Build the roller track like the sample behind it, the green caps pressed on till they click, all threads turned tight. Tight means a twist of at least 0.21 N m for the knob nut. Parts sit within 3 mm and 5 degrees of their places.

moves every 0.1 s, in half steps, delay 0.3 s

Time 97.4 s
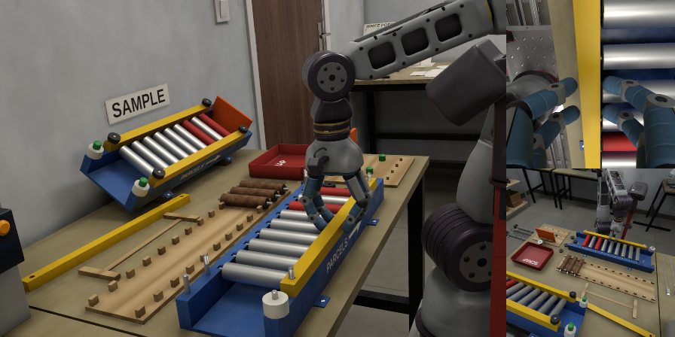C518 R528589454501600498412502547027t518478646i518522646m482521646r482478646e621511458

R411486533t500499500i500502500m500501500r500499500
R393498538500502500500
R390502540501502502500
R390506540501504502500
R390506540
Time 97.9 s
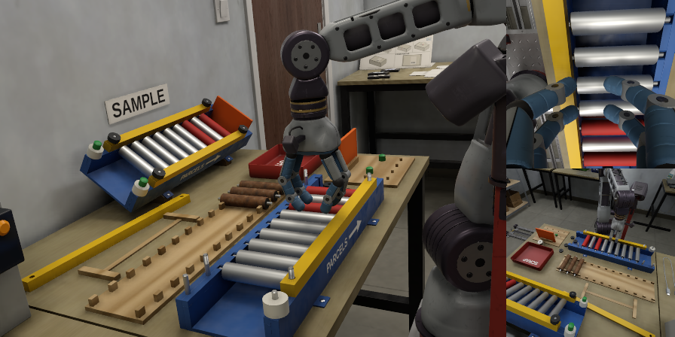C518 R514582459501600498412502548029t518477647i518523646m482523647r482477647e604506456

R390508540501504502500
R393510541
R393510541501502502500
R391510539501502502500
R390512540501504502500
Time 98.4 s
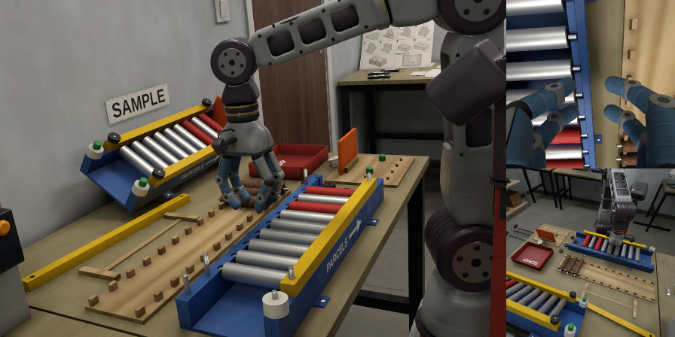C518 R486584469501600498414502550031t518477647i518524646m482524647r482477647e575505458

R390512540
R390514540
R391512539501502502500
R391514539501504502500
R391514539
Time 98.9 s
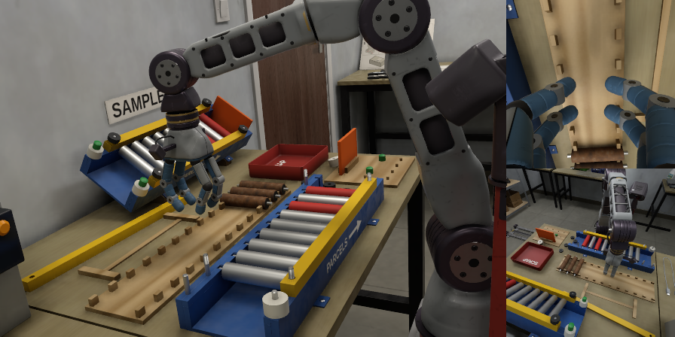C518 R458586480501600498415502552031t518477647i518524646m482524647r482477647e547512464

R394516540500502500500
R402514537500502500500
R422510528501502502500
R447506519501502502500
R475502510
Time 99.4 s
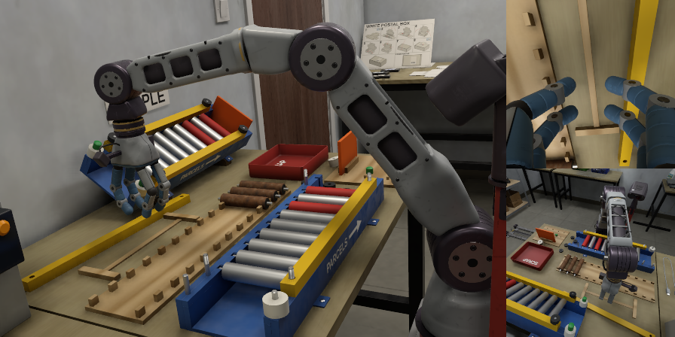C518 R431590490501600499416502554031t518477647i518524646m482524647r482477647e520528472

hold
R500498500
hold
hold
R494504502
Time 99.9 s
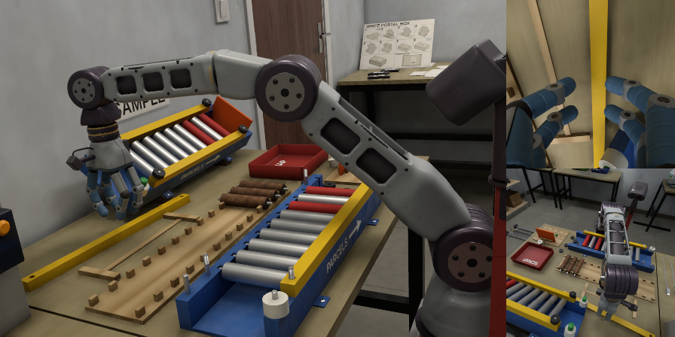C518 R421591494501600499417501555031t518477647i518524646m482524647r482477647e513534473

R488510503
R484514506
R486510505
R492506503
hold
hold
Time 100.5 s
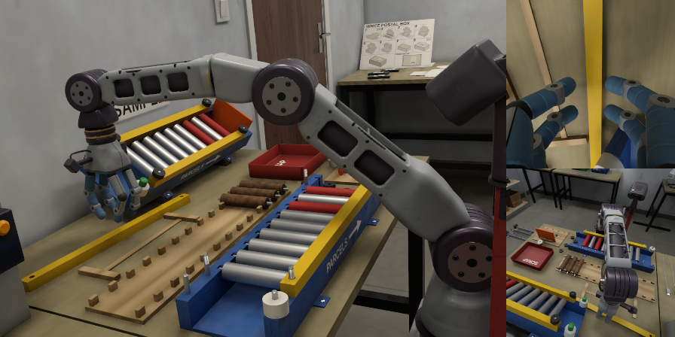C518 R419593495501600499417501555031t518477647i518524646m482524647r482477647e510537474

R499514498
R498528497
R499538498
R500536500
R500532500
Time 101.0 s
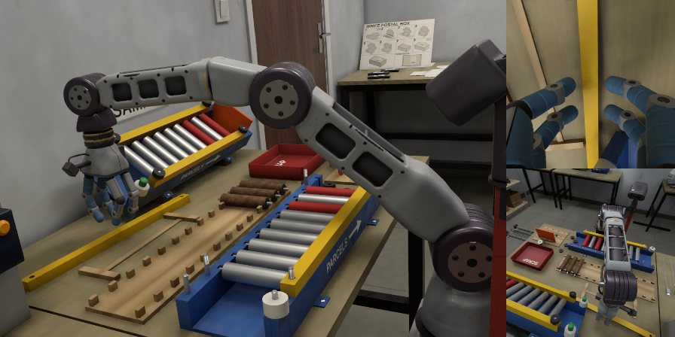C518 R418596494501600499417501555031t518477647i518524646m482524647r482477647e510537474

R500526500t500502500i500499500m500498500r500502500
R500518500t500506500i500495500m500495500r500505500
R500510500i500492500m500495500r500505500
Rt500506500i500494500m500494500r500505500
Rt500501500i500496500m500494500r500505500
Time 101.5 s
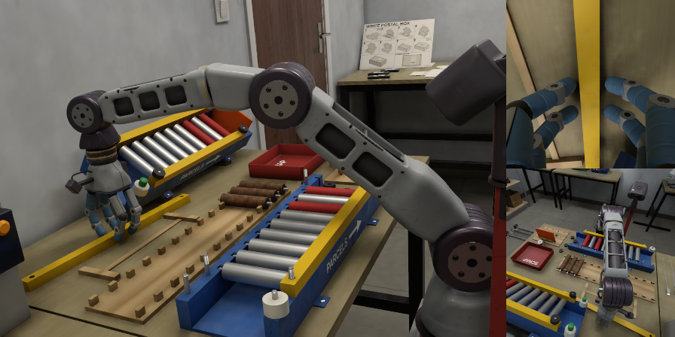C518 R418604494501600499417501555027t518479647i518523646m482522647r482478647e510537474

Rt500502500i500499500m500498500r500501500
Rt500512495i500484494m500485494r500515494
R502498499t500522490i500472486m500472486r500528486
R506484498t500525487i500466481m500466481r500533481
R517468493t500523488i500468482m500468482r500531483
R546454486
R574448477500498500500t500523488i500467482m500467482r500532483
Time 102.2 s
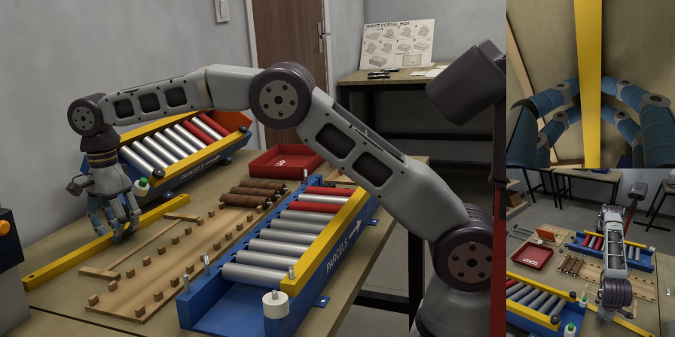C518 R418604494501600499416501555016t518484646i518516646m482516646r482484646e511537474

R595448472500496500500t500524488i500465481m500466481r500533482
R600456469500496500500
R604460468500496500500
R604462468500496500500
R604464468499496498500
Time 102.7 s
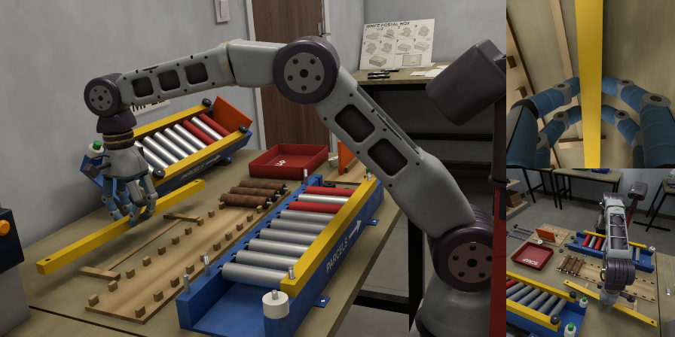C518 R434593489500600499416501554015t518485646i518516646m482516646r482485646e529521469

R604466468499496498500
R606470467
R609472468500496500500
R607476469
R606478467499496498500
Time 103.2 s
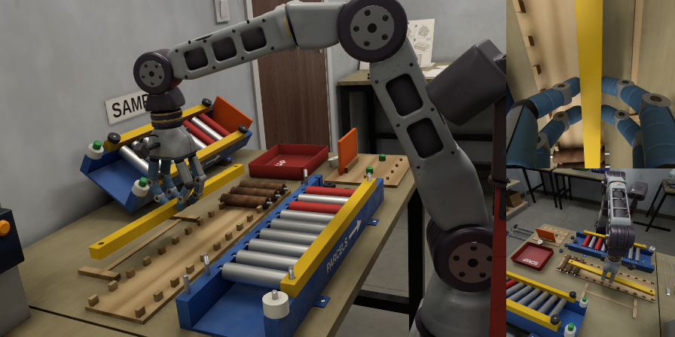C518 R461584481500600499414500551015t518485646i518516646m482516646r482485646e556509463

R603484467499496498500
R598490470
R575502479
R546510486501498497500
R520510494
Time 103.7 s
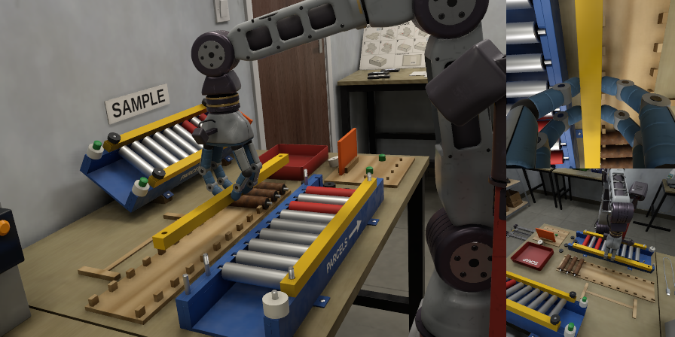C518 R488579473500600499412500548015t518485646i518516646m482516646r482485646e583505457

hold
hold
hold
R500504500498498501500
R501510497
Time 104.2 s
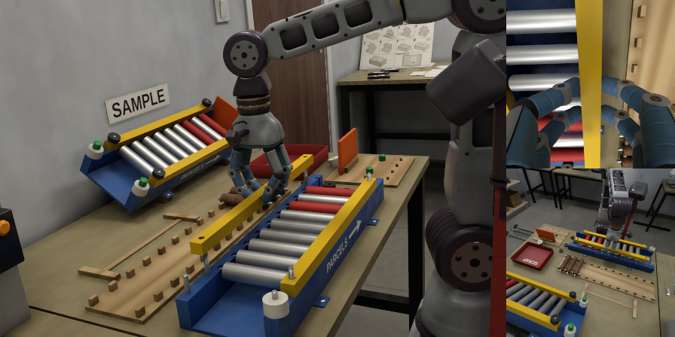C518 R497581470501600499412501547015t518485646i518516646m482516646r482485646e589505456

R501512497500498500500
R502512499
R500516500
R500518500
R500520500
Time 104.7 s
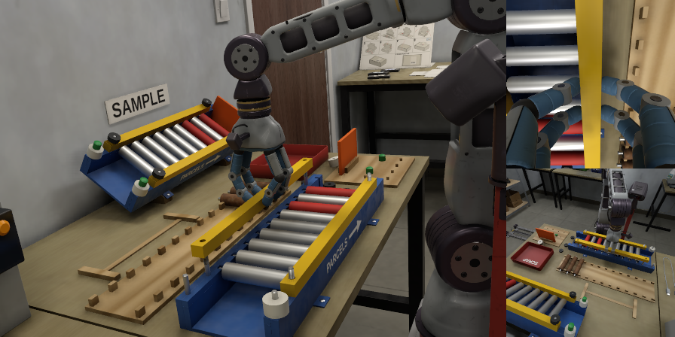C518 R497583470500600499411501546015t518485646i518516646m482516646r482485646e589505456

R500518500
R500512500
hold
hold
hold
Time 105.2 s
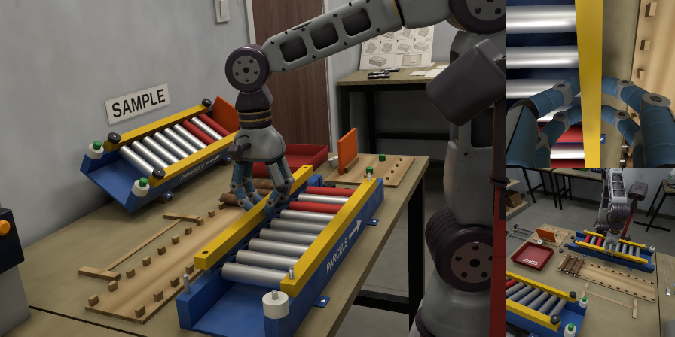C518 R497588470500600499411501546015t518485646i518516646m482516646r482485646e588505457

R500506500
R500514500
R500518500r500532483
R500514500
R500508500
R500504500
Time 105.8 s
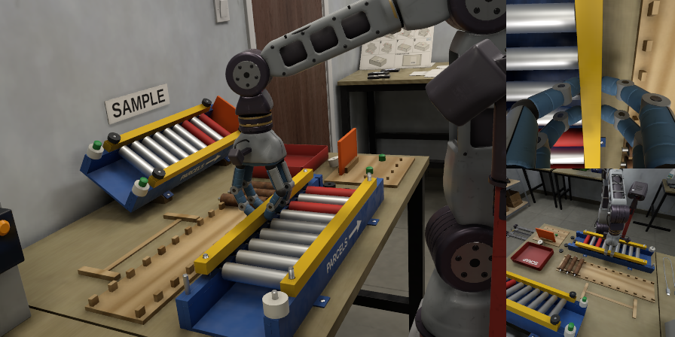C518 R497590470501600499411501546015t518485646i518516646m482516646r482485646e587505457

hold
hold
hold
R500500500t500512495i500481492m500481492r500517493
Rt500501500i500499500m500499500r500501500
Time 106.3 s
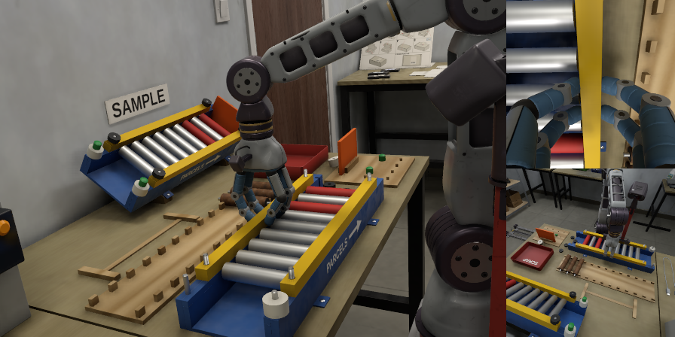C518 R497592470500600499411501546015t518485646i518516646m482516646r482485646e587505457

Rt500499500i500501500m500501500r500499500
hold
Rt500500499
Rt500500499i500501500m500501500r500500499
Rt500497500i500504500m500504500r500497500
Rt500496500r500496500
Rt500497500i500502500r500497500
Rt500498500r500498500
R500490500
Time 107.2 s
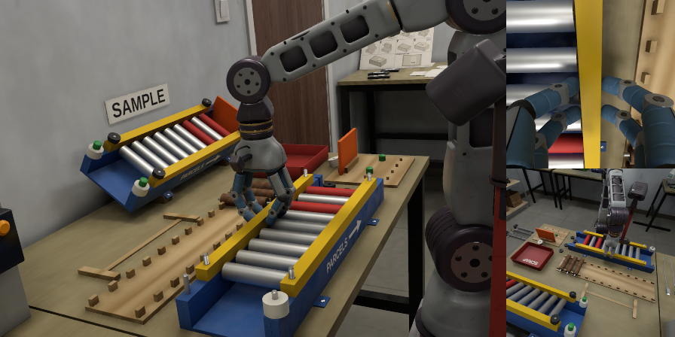C518 R497592470500600499411501546023t518481646i518520646m482520647r482481646e587505457

R500472500
R506454508500494500500i500501500
R516444520500486500500
R528448534503476501500t500496500i500504500m500504500r500495500
R536460543503468501500i500504500
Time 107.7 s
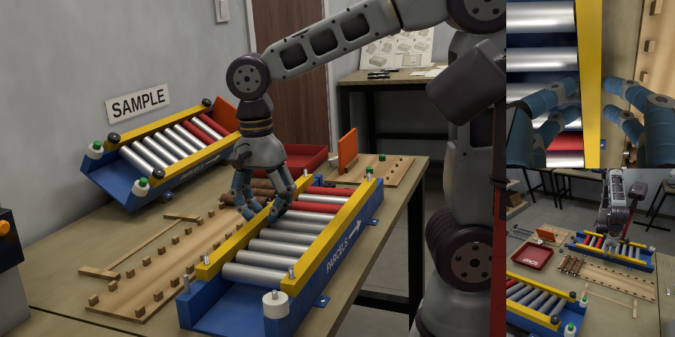C518 R497588470500600499411501546027t518478646i518522646m482522647r482478646e588505456

R541474550503464498500
R543482553503462498500
R543488553504460499500
R543490553504460499500
R543494553504462499500
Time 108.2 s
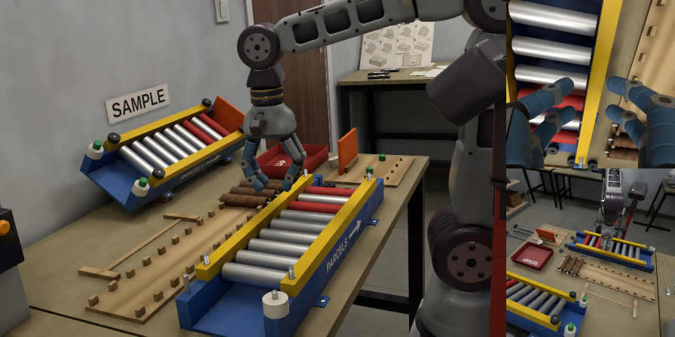C518 R505578480501600500402501522035t518474646i518526646m482526647r482474646e596505454

R543496553504462499500
R543500553504462499500
R543502553504462499500
R543504553503462501500
R543506553503460501500
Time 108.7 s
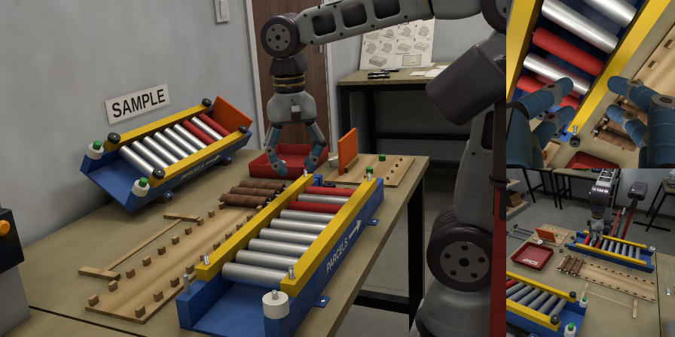C518 R516576493500600503401500488036t518474646i518526646m482526647r482473646e601506449

R543510553504460499500
R543514553504462499500
R543518553504462502500
R543522553504462502500
R543534553504462502500
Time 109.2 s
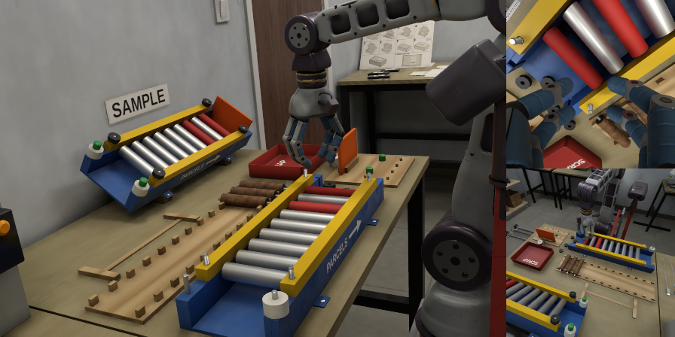C518 R527578507498600505411500455036t518474646i518526646m482526647r482473646e601507443

R541550550503464501500
R530554538503472501500
R518550519503484501500
R506536506
hold
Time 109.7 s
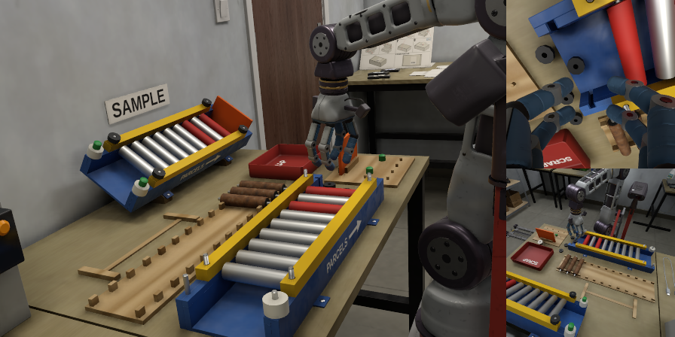C518 R538587520494600505430499429036t518474646i518526646m482526647r482473646e596506442

hold
hold
hold
R501514502
R502528503
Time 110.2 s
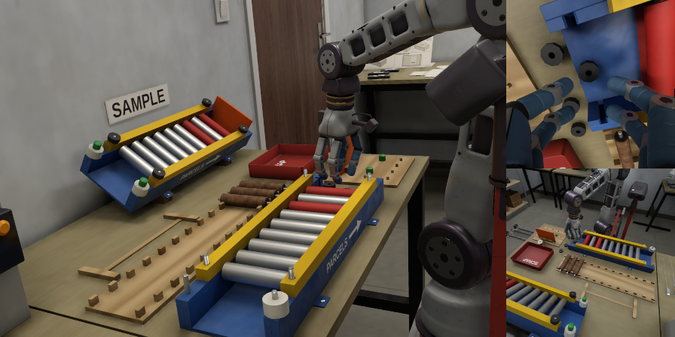C518 R539592522493600506433500426036t518474646i518526646m482526647r482473646e595506442

R501536502
R500536500
R500532500
R500526500t500501500i500499500m500498500
R500516500t500504500i500496500m500495500r500504500
R500510500
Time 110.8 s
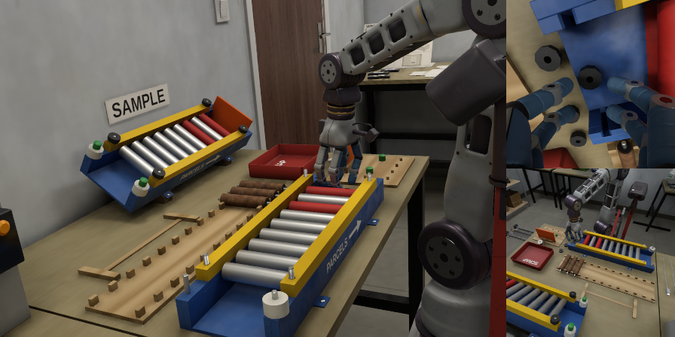C518 R539600522493600506433500426036t518474646i518526646m482526647r482473646e594506444

Rt500504500i500496500m500495500
R500502500t500504500i500496500m500496500r500504500
Ri500496500
Rt500500501i500499500m500498500r500504500
R500498500t500504499i500492498m500493498r500506499
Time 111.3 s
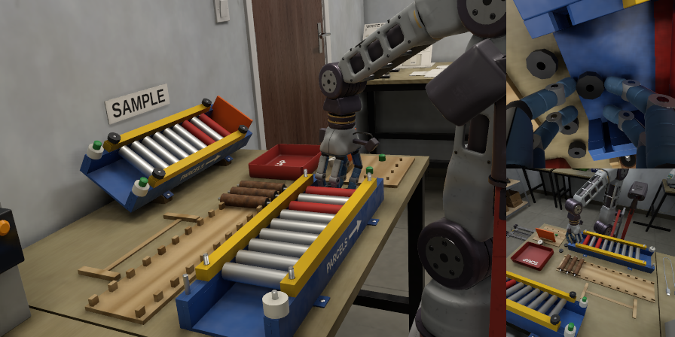C518 R539603522493600506433500426027t518479646i518522646m482521647r482477646e593505445

R500484500t500515495i500479492m500479492r500519493
R501464497500496500500t500523489i500469485m500470484r500528486
R504436488500484500500t500519492i500474489m500481490r500519491
R510418476500468500500t500516494i500478491m500492497r500508497
R516420463500450500500t500512496i500482494m500497500r500503500
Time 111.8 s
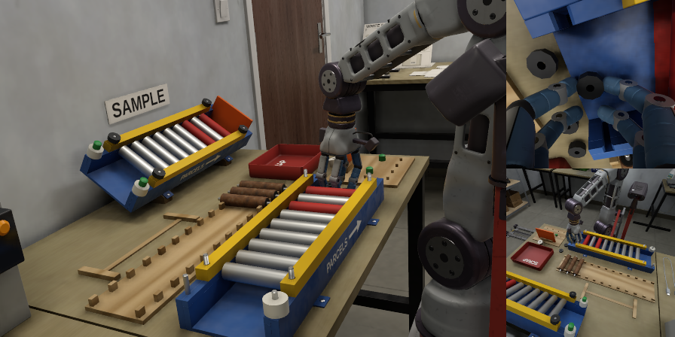C518 R539601522493600506433500426022t518481647i518519646m482507642r482491643e594506444

R518436454499440498500t500510497i500485496m500499501r500501501
R517452450499434498500t500509497i500488497m500501501r500498501
R517462450500434500500t500507498i500491497m500503501r500496501
R518474452500434500500t500505499i500492498m500505502r500495502
R518482452500434500500t500504499i500494498m500506502r500494502
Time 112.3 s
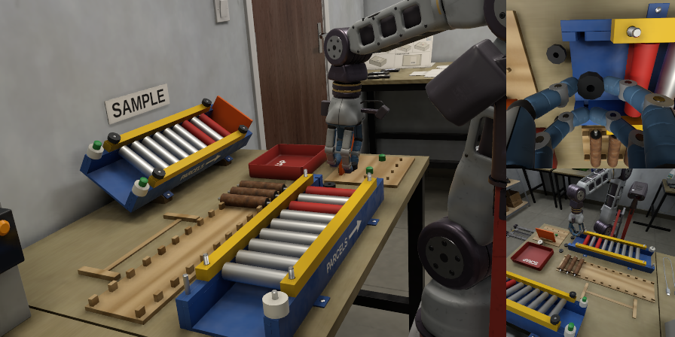C518 R542583514492600503465500406022t518481646i518520647m482505643r482492643e601508433

R516494453500436500500t500504499i500495499m500506502r500495502
R517504457500442500500t500504499i500496499r500496501
R512516468499458498500t500503499m500503501r500497501
R507520481499474498500i500496499m500502501r500497501
R502516492497488499500i500497499m500502501
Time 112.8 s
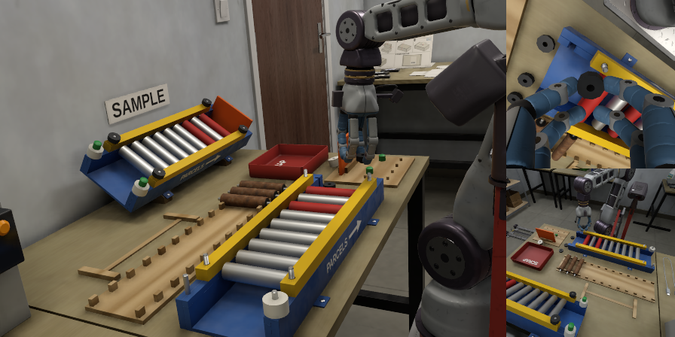C518 R547578501491600499521501402024t518480647i518521647m482512645r482485645e608512425

hold
R500502500500500500500
Ri500496499
Ri500495499m500499500r500501500
R501504502
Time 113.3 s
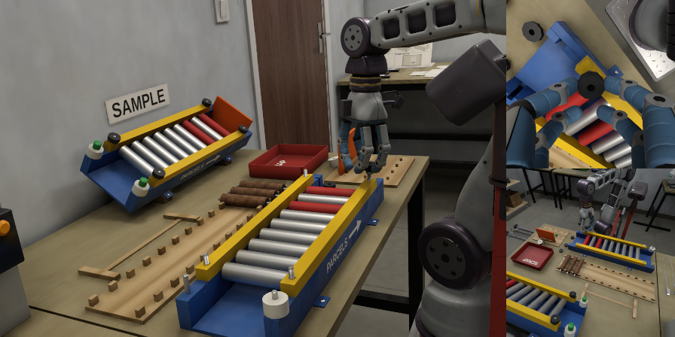C518 R548581497492600496537499407025t518481647i518521647m482514646r482482646e609513424

R499508503
R499512503
R498512501m500501500r500499500
R500514500i500496499
R500512500
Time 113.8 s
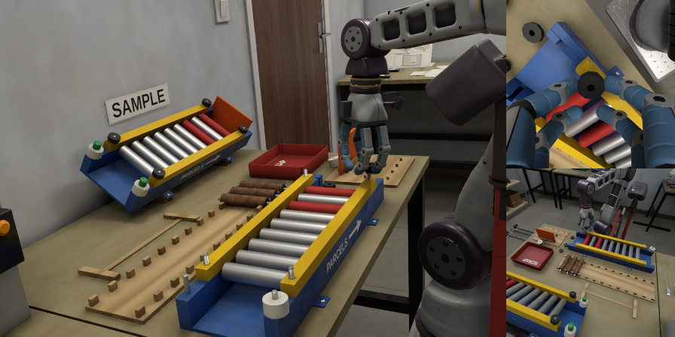C518 R548583498492600496537500407024t518481647i518521647m482514646r482483646e609513424

R500510500t500502499m500501500r500499500
R500508500
Rt500503499i500495499m500499500r500501500
Rt500505499i500493498m500497499r500504499
Rt500507498i500490497m500494498r500506498
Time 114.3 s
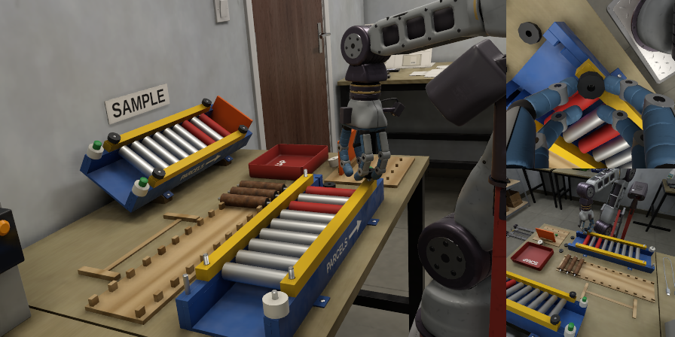C518 R548586498492600496537500407024t518480647i518521647m482515646r482481646e609512424

hold
R500500500500502500500t500505498i500491497m500498499r500502499
R499500503500514500500
R499502506500530500500i500492498
R498502508500554500500t500506499i500491498m500499500r500501500
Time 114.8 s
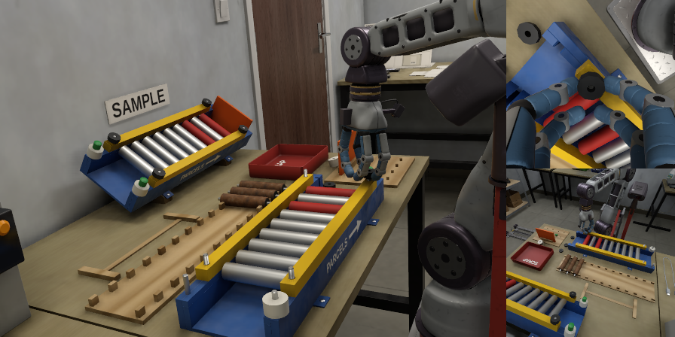C518 R548586498492600496537500407023t518481647i518521647m482510645r482487645e609512424

R499500510500576500500t500507498i500488496m500498499r500502499
R501500512500596500500m500497499r500503499
R505502514500608500500t500506498i500489497m500499500r500501500
R506502513500614500500i500491498m500501501r500498501
R511500512500616500500t500504499i500493498m500503501r500497501
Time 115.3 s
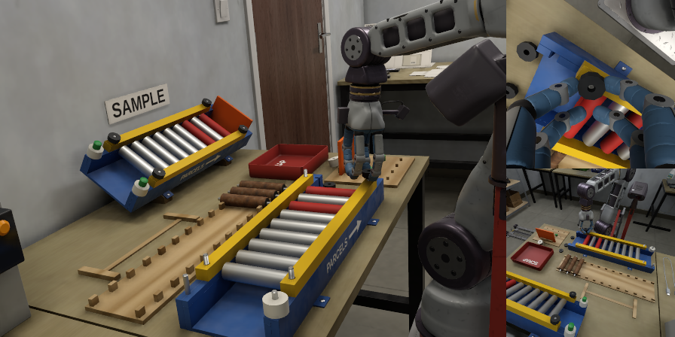C518 R548586500491600500495500400023t518481647i518521647m482509644r482488644e610513424

R511502509500616500500i500494498m500504501r500496501
R513502508500616500500t501503499i500495499m500504501r500496501
R515502504500616500500
R516500502502618499500t500504498i500493498m500501500r500499500
R515500497502618499500t500506498i500490497m500497499r500503499
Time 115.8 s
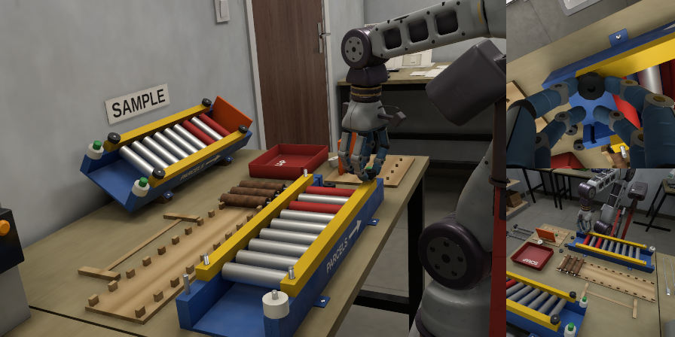C518 R550586503496600507413500450024t518481647i518521647m482511645r482486645e611513424

R514502495500616500500t500507498i500488496m500495498r500505498
R513502494500616500500t500510497i500485495m500492497r500508497
R510500491500616500500
R508500487500616500500t500509497i500487496m500497499r500503499
R507502486500616500500t500508498i500489497m500501501r500499501
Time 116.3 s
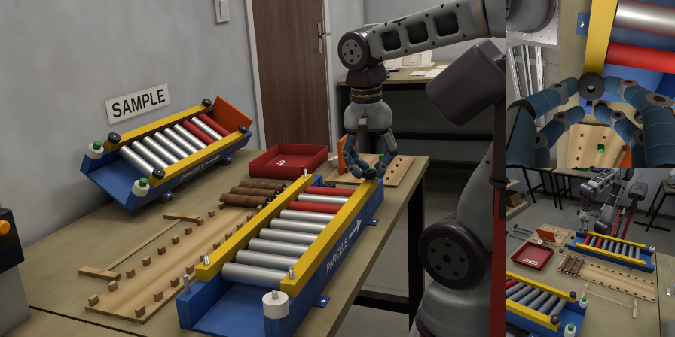C518 R554586503505600508412501548023t518481647i518520647m482509644r482487644e611513426

R504502485500616500500t500507498i500490497m500503501r500497501
R500500486500616500500t501506499i500492498m500504502r500496502
R497500485500616500500t501504499i500493499m500505502r500495502
R494502484500616500500i500495499m500505502r500495502
R491502487500618500500t500503499m500504501r500496501
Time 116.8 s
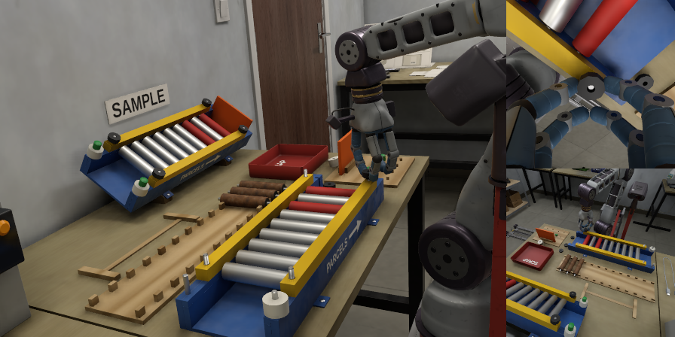C518 R556586499509600500495501600023t518481647i518520647m482507643r482489644e610512427

R489502491500618500500i500495499m500503501r500497501
R487502492499616498500t500502499i500496499m500503501r500497501
R487502495499616498500
R484502498500616500500t500503499i500495499m500501500r500499500
R484502501500614500500t500505499i500493498m500498499r500503499
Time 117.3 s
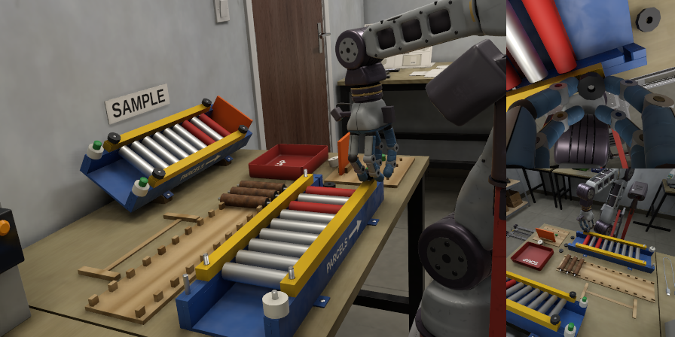C518 R554586496505600492583500556024t518481647i518521647m482513646r482483646e608512427

R487500502500604500500t500507498i500490497m500495498r500505498
R488500503500590500500i500489497m500494498r500506498
R492502503500568500500i499490497m500497499r500503499
R495502503500544500500t500504499i500493498r500501500
R500500500500510500500t500501499i500498499m500502500r500499500
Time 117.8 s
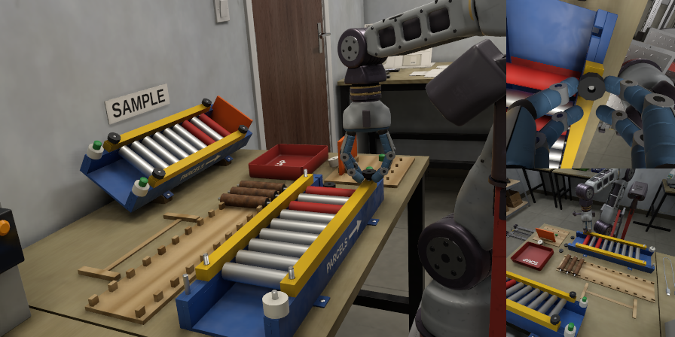C518 R550586495497600491593500464023t518481647i518521647m482512645r482485645e608512426

R505500497500478500500t500499500i500501500r500498500
R509502496500446500500m500503501r500497501
R511502495500422500500t500499500i500501500
R513500498500402500500i500502500m500503500r500497500
R514500500500388500500t500498500i500503500m500504500r500496500
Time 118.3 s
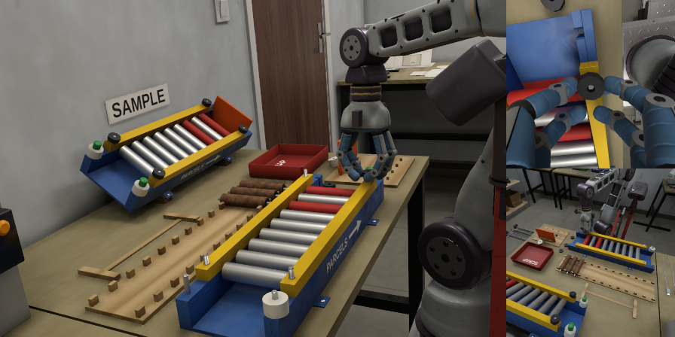C518 R550586496496600492587500451026t518479647i518521647m482511644r482486645e608512425

R514500503500382500500t500496500i500504500m500509501r500494501
R513500505500382500500t500496499i500502499m500509501r500494501
R513500508500382500500t500498499m500508501r500495501
R512500511500380500500t500501500m500505501
R509500513500380500500t500501500r500498501
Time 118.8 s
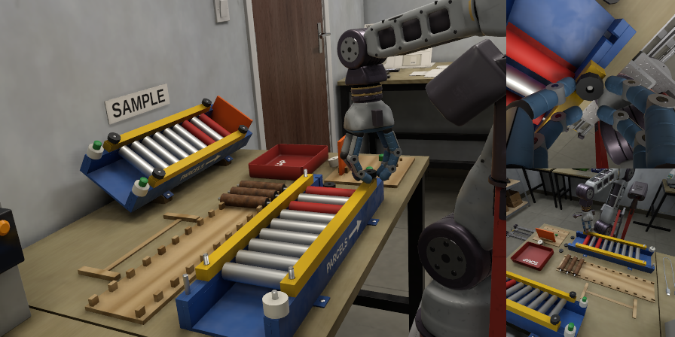C518 R554586496504600491592500539033t518476647i518525647m482518645r482480646e608512427

R506500516500382500500
R501500516500382500500r500499500
R498500516500382500500
R496500515500380500500
R493500514500380500500
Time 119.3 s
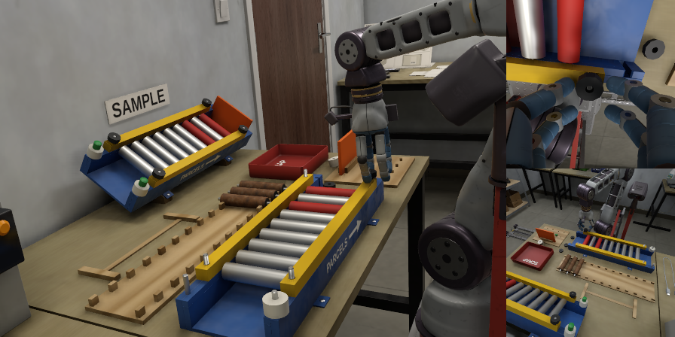C518 R556586499509600498513500599034t518475647i518525646m482524646r482476647e609512427

R491500511500382500500
R488500508500382500500
R486500505500380500500
R483502504500380500500
R484502501500382500500
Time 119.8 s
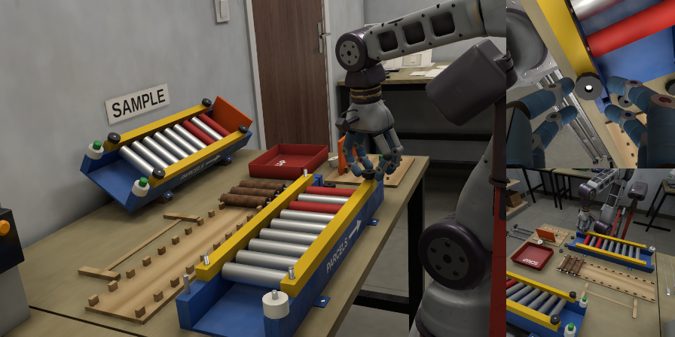C518 R554586503506600507421501561034t518475647i518525646m482524646r482476646e611512426

R484500498500382500500
R487498495500382500500
R487500492500380500500
R489500488500380500500
R491500487500382500500
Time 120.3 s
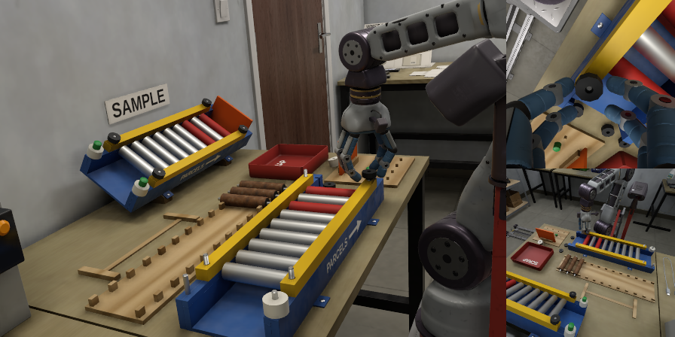C518 R550586503497600508408500462034t518475647i518525646m482524646r482476646e611513424

R497500488500394500500
R498500489500408500500t500502500i500499500m500499500r500501500
R499500491500430500500t500505500i500496500m500495500r500504500
R500500493500452500500
R501500497500474500500t500505500i500496500m500495500r500504500
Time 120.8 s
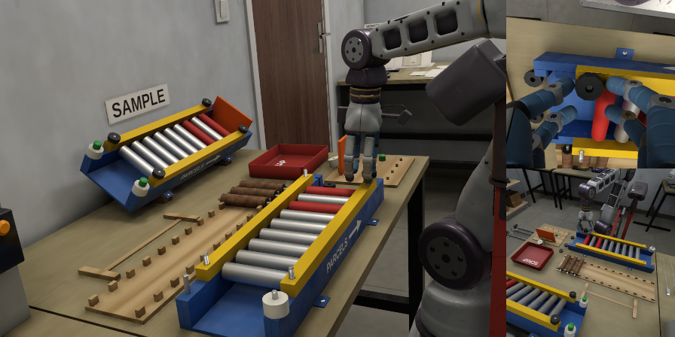C518 R548586500491600502481500402034t518475647i518525646m482524646r482476646e610513424

Rt500499500i500496500r500504500
Rt500501499i500499500m500499500r500501500
Rt500509497i500489497m500489496r500510497
R500500500500504500500t500518493i500478491m500478490r500521491
R501500502500516500500t500523490i500470485m500471485r500528485
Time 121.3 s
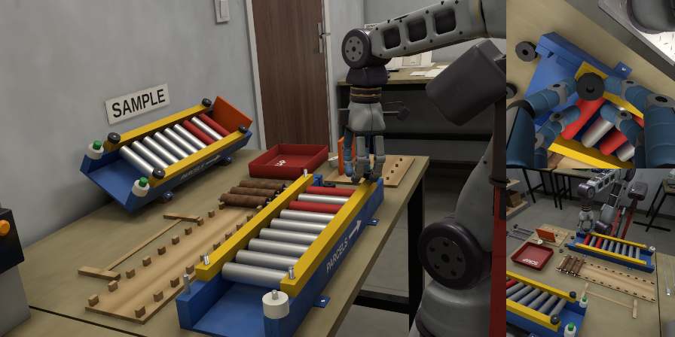C518 R548586499491600499512500401026t518478647i518521646m482518646r482481646e610513424

R499500503500532500500t500521491i500473487m500482491r500518490
R500500507500556500500t500519493i500475490m500489496r500512495
R501500509500576500500t500517494i500478492m500491497r500509497
R505500511500598500500t500516494i500480492m500493497r500508497
R506500513500612500500t500514495i500482493m500495498r500506498
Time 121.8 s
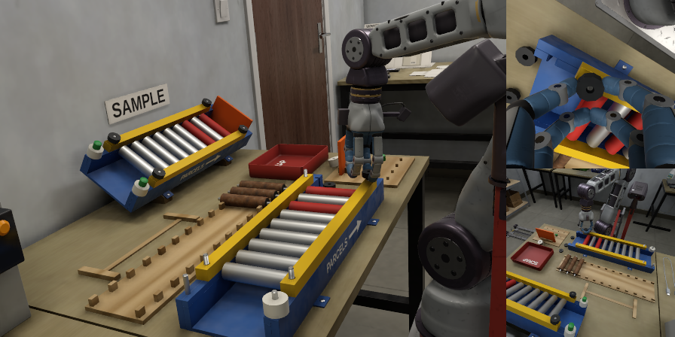C518 R548587499491600500496500400022t518481646i518519645m482504641r482494641e610513424

R509500510500618500500t500512496i500486495m500498499r500503499
R511500509500618500500t501510497i500488496m500501500r500501500
R513500508500620500500t501509497i500490497m500502501r500499500
R515500504500620500500i500491497m500502501r500498500
R514500500500620500500t500508498i500492498m500502501r500497501
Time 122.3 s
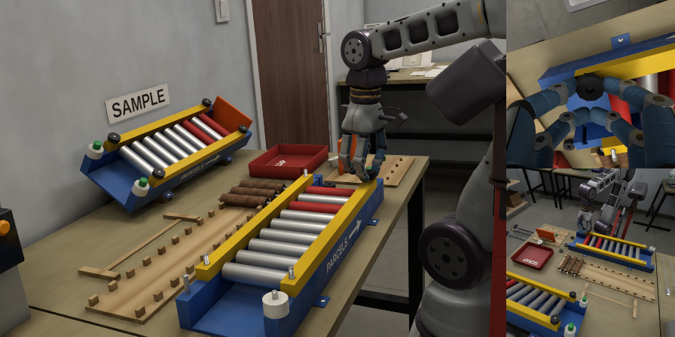C518 R550586502495600507419500441023t518480647i518519646m482505642r482493643e611513424

R515500497500620500500m500502501
R514502495500620500500
R512502492500620500500t500507498i500492498m500502501
R509500489500620500500i500494498m500502501r500498501
R508500487500618500500t500506498m500503501r500497501
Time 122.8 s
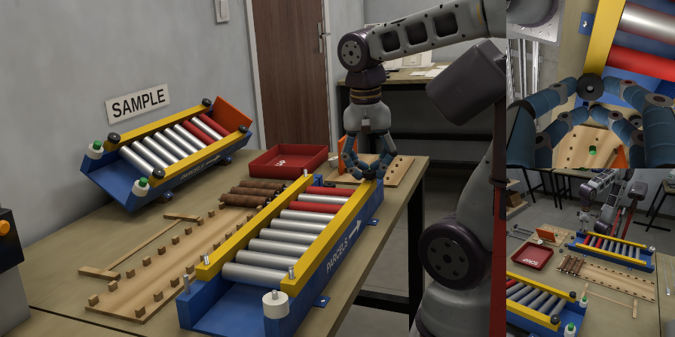C518 R554586503504600508409501541023t518480647i518520646m482508644r482490644e611512426

R505502487500618500500i500495499m500503501r500497501
R503502486500620500500t500505499i500496499r500497501
R500500486500620500500t500506498i500495498r500499500
R495500486500620500500i500493498m500499500r500501500
R494502487500620500500
